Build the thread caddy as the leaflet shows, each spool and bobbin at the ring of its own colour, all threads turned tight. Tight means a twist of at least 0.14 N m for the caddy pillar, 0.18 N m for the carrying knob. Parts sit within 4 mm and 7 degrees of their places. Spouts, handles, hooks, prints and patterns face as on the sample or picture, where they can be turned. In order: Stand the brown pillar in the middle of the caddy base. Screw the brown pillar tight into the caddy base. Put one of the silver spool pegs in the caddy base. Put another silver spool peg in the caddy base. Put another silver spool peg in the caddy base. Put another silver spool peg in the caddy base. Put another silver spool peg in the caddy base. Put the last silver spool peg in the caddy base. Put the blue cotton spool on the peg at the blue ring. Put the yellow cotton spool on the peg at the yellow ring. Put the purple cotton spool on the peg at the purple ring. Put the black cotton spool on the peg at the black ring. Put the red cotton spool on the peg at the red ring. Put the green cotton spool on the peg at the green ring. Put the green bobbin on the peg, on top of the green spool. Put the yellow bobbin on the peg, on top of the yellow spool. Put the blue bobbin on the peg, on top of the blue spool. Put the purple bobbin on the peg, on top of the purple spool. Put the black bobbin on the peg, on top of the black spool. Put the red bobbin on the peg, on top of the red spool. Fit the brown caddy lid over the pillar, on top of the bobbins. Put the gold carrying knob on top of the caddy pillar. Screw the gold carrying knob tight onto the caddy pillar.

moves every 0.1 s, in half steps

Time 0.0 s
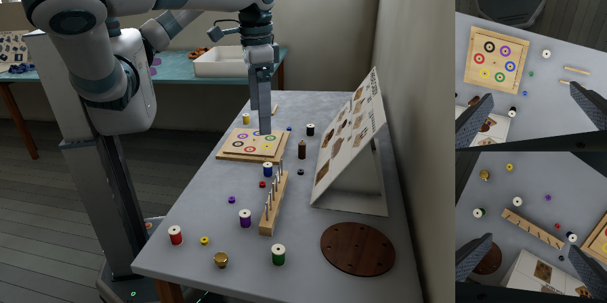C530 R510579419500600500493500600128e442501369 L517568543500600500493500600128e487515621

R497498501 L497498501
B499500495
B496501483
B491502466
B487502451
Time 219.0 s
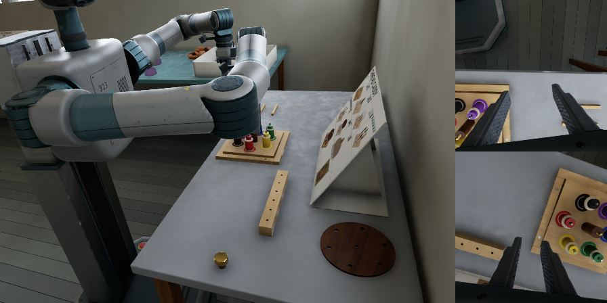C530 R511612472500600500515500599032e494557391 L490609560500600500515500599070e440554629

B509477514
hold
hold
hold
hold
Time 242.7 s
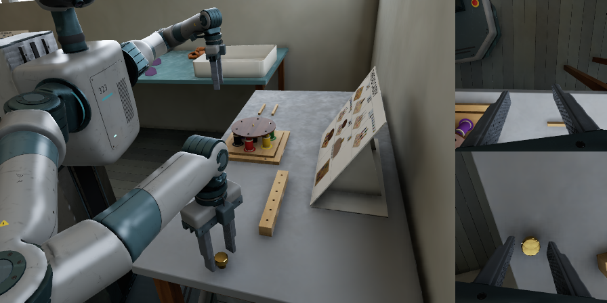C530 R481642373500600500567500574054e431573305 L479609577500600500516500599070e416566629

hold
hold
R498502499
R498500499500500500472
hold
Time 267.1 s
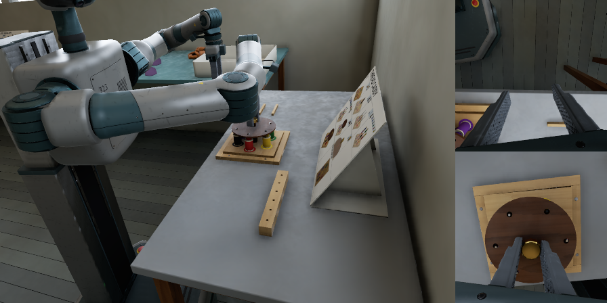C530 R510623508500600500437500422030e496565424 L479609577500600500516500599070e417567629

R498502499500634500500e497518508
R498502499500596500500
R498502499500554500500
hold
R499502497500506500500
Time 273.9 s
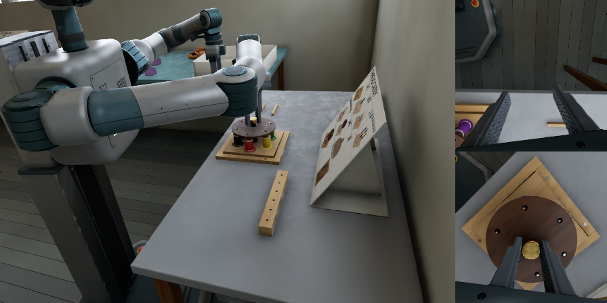C530 R510623508500600500593500536030e497562424 L479609577500600500516500599070e417566629

R499504497500640500500
R499504497500640500500
R499504497500640500500
R499504497500640500500
R499504497500640500500
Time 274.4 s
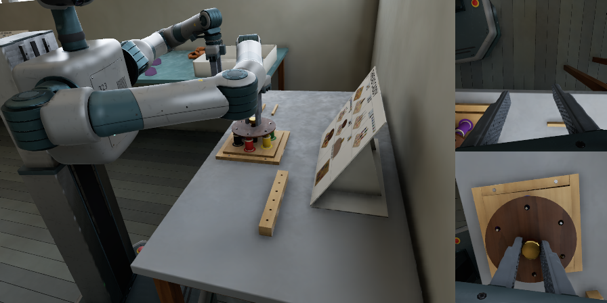C530 R510623508500600500577500436030e497564424 L479609577500600500516500599070e417566629

R499504497500640500500
R499504497500640500500
R499504497500640500500
R499504497500640500500
R499504497500640500500
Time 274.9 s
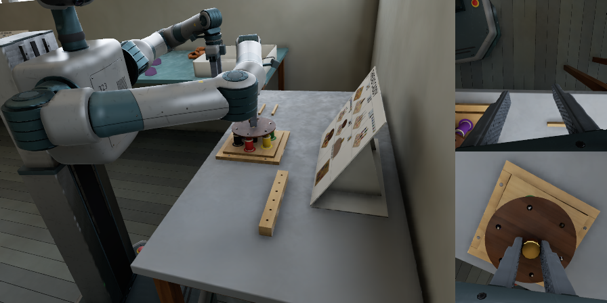C530 R510623508500600500490500401030e496565424 L479609577500600500516500599070e417566629

R499504497500640500500e499516504
R499504497500640500500
R499504497500640500500
R498504499500616500500
R498504499500574500500
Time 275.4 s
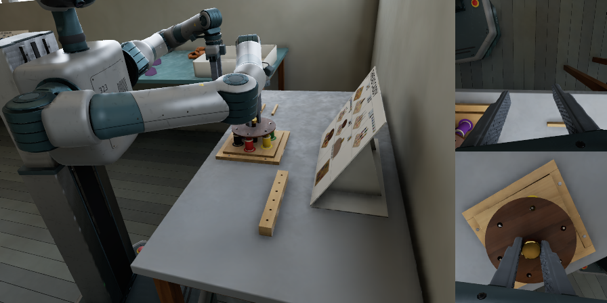C530 R510623508500600500413500450030e496567424 L479609577500600500516500599070e417567629

hold
R499502497500512500500
hold
hold
hold
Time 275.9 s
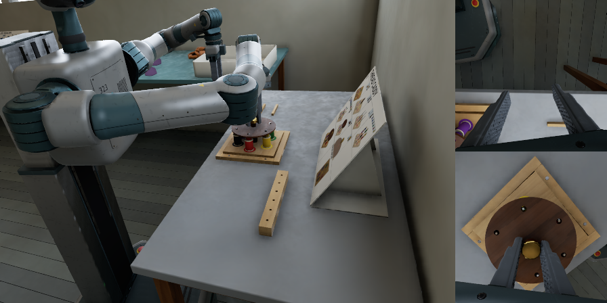C530 R510623508500600500406500465030e496567424 L479609577500600500516500599070e417567629

R498502499500500500512
hold
R498502499
hold
R496498499500492500500
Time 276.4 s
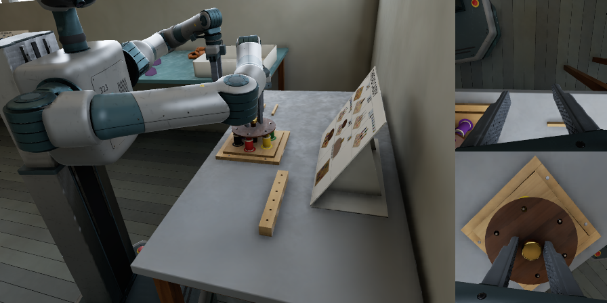C530 R510624508500600500406500465042e496567424 L479609577500600500516500599070e417567629

R497498497500454500500
R497498497500410500500
R499498497500374500500
R498496499500358500500
R498496499500354500500
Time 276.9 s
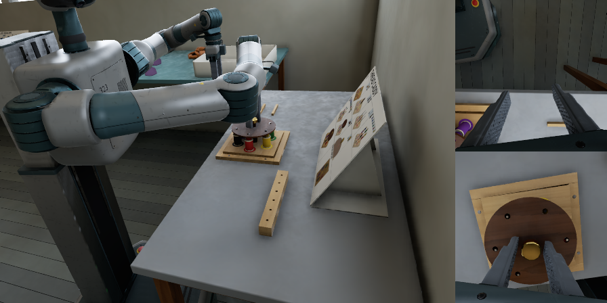C530 R510624508500600500449500414042e496566424 L479609577500600500516500599070e417567629

R496496499501354498500
R497498497501352498500e500498500
R497498497502352501500
R499498497500352500500
R498498499500354500500
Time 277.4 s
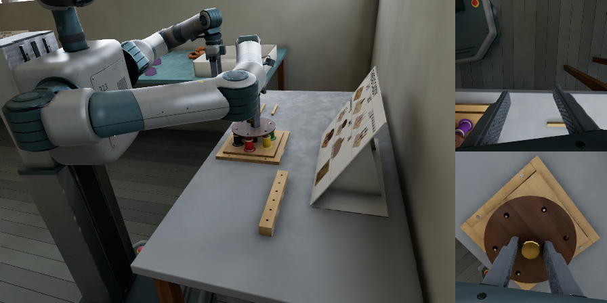C530 R510624508500600500548500412042e497564424 L479609577500600500516500599070e417566629

R498496499500354500500
R498496499500352500500
R498496499500352500500
R499498497500352500500
R497498497500354500500
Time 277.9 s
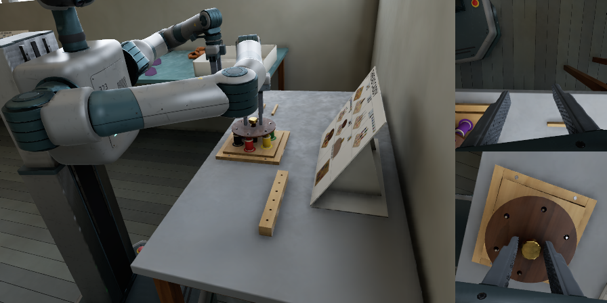C530 R510624508500600500600500495042e497562424 L479609577500600500516500599070e417567629

R497498497500354500500e499504502
R496498499500352500500
R498496499500352500500
R498496499500352500500
R499496497500352500500
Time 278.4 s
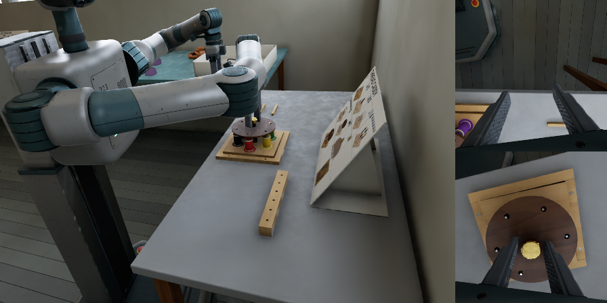C530 R510623508500600500556500583042e497562424 L479609577500600500516500599070e417567629

R499498497500352500500
R499498497500354500500
R498498499500354500500
R498496499500360500500
R496496499500398500500
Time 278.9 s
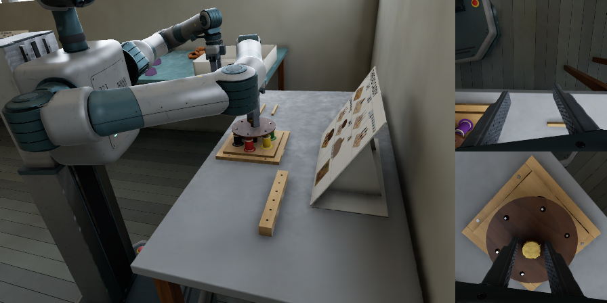C530 R510623508500600500469500595042e497561424 L479609577500600500516500599070e417567629

R496498499500442500500
hold
hold
hold
R499498497500500500484
